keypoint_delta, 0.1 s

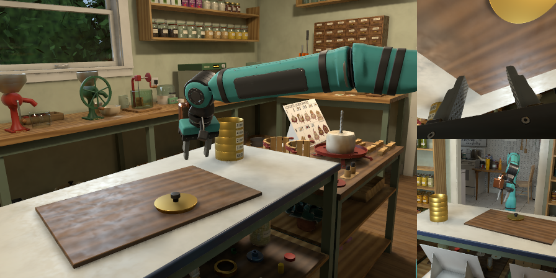R -48 281 985, -14 91 40, -94 1 -34, 55. Camera 1283, -1 23 97, 100 4 0

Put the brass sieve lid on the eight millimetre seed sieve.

R485525452474501502487500474
